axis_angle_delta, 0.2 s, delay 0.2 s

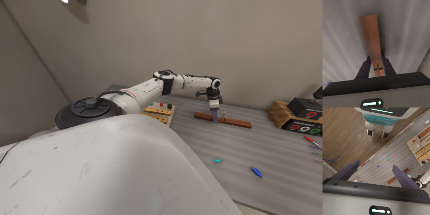R 372 7 474, 0 0 -100, 0 100 0, 128. L 641 381 15, 26 -22 -94, 66 75 0, 40. Base. Head 65 40. Camera 105 77 529, 32 69 -64, 91 -42 0

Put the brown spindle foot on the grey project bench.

right position: 0.0 0.0 0.0
left position: 0.1 0.1 0.5; gripper: 2.9
base: 0.0 0.0 0.0
